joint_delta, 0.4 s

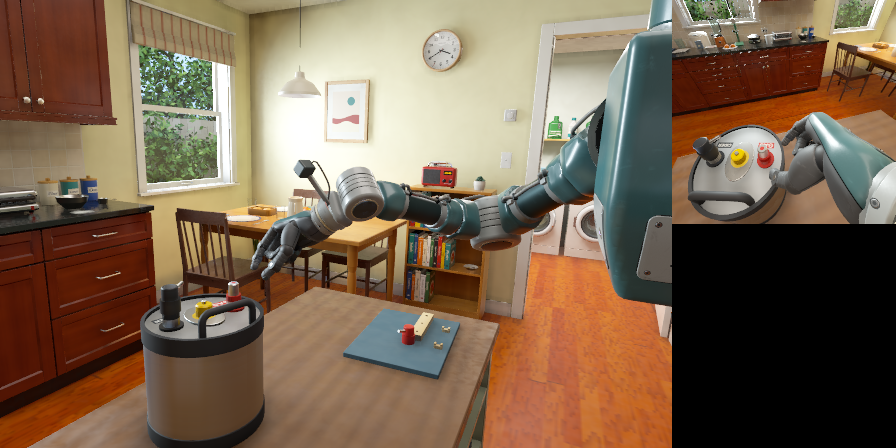R joints 46 42 -54 113 22 -70 104, 608 -72 1084, 34 53 -78, 85 -52 2, 25, tips 15 19 124, 15 74 125, 6 43 74, -10 39 65, -22 39 59. Torso joints 827. Base. Camera 147 522 1310, 46 -87 -19, -88 -47 2

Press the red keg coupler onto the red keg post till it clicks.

R372616529598388454669501t500501500i500499500m500500500r500501500l500500500 B500500500
